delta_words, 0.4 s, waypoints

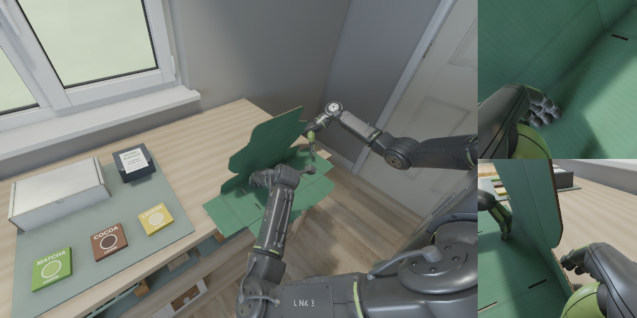R 263 602 695, -19 78 -59, -98 -11 17, 96, tips 15 -13 123, 20 99 126, 4 107 125, -13 107 122, -28 104 103. L 113 628 509, 2 100 4, 36 3 -93, 57, tips 15 -10 124, 21 -83 125, 4 -83 124, -12 -86 122, -27 -88 109. Base. Camera 1425, 1 68 73, 100 -2 0

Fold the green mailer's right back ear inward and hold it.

R right 22 down 13 away 16 tipaway 16 ccw 6 tipright 3t500500501i500496501m500500500r500500500l500501500 L down 16 near 4 tipnear 1 open 3t500500501i500498500m501498501r500500500l500500500 B500500500
